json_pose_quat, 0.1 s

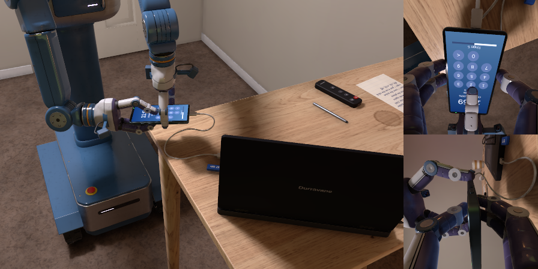R 631 63 100, 44 90 4, 0 4 -100, 4, tips 0 -9 145, 12 12 146, -12 13 146. L 642 96 108, -1 3 -100, 90 -44 -2, 69, tips 0 45 146, 12 -41 147, -12 -41 147. Camera 1412 -195 705, -69 35 -63, 44 90 3
{"right": {"position": [0.631, 0.063, 0.100], "rotation": [0.703, -0.674, 0.164, -0.158], "gripper": 0.004, "thumb": [0.000, -0.009, 0.145], "index": [0.012, 0.012, 0.146], "middle": [-0.012, 0.013, 0.146]}, "left": {"position": [0.642, 0.096, 0.108], "rotation": [0.016, -0.850, -0.527, -0.003], "gripper": 0.069, "thumb": [0.000, 0.045, 0.146], "index": [0.012, -0.041, 0.147], "middle": [-0.012, -0.041, 0.147]}}

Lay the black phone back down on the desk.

{"right": {"position": [0.630, 0.064, 0.100], "rotation": [0.704, -0.674, 0.163, -0.157], "gripper": 0.010, "thumb": [0.000, -0.013, 0.145], "index": [0.012, 0.016, 0.146], "middle": [-0.012, 0.017, 0.146]}, "left": {"position": [0.643, 0.095, 0.108], "gripper": 0.054, "thumb": [0.000, 0.018, 0.141], "index": [0.012, -0.017, 0.143], "middle": [-0.012, -0.017, 0.143]}}
